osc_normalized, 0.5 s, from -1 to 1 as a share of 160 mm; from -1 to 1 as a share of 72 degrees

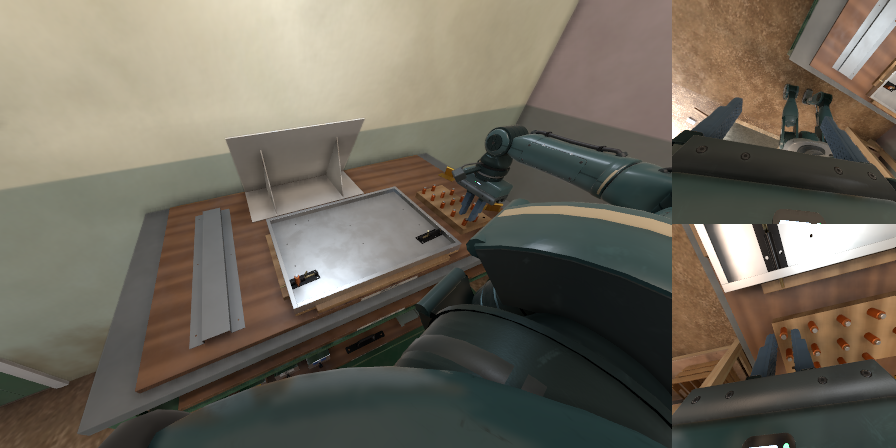R 242 -655 81, 1 0 -100, 96 -27 1, 21. L 333 249 372, 0 0 -100, 0 -100 0, 110. Base. Head -39 42. Camera 94 -53 483, 58 -47 -67, -63 -78 0

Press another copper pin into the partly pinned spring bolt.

[-0.002, -0.021, -0.152, 0.004, -0.001, 0.000, 0.62, 0.000, 0.000, 0.000, 0.000, 0.000, 0.000, -1.00, 0.000, 0.000, 0.000, 0.000, 0.000]
